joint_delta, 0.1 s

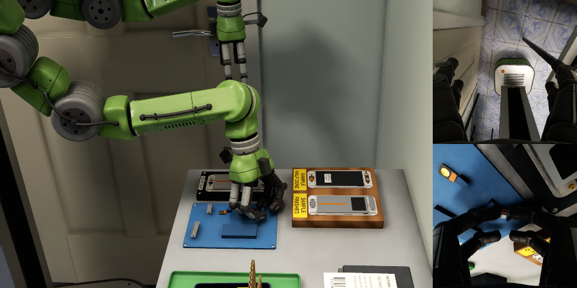R joints 4 -1 30 66 137 104 107, 535 -274 6, 15 -20 -97, 80 60 0, 11, tips 18 -13 130, 18 14 130, -18 13 130, -18 -13 130. L joints -10 -5 70 44 125 141 -134, 528 115 168, 0 0 -100, 0 -100 0, 126, tips 18 74 147, 18 -74 147, -18 -74 147, -18 74 147. Torso joints 790. Camera 406 -1282 780, 4 86 -51, 99 -9 -8

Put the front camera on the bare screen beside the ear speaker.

R499500498499501497502492t500504501i500496501m500496500r500505500 L500501500499500500500500
